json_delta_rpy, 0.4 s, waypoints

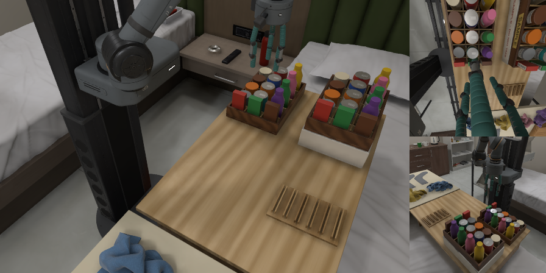R 413 256 1042, 0 0 -100, 74 67 0, 66. Base. Camera 719 -603 1562, -38 62 -69, 85 53 0

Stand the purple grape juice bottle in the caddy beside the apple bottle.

{"done": true}
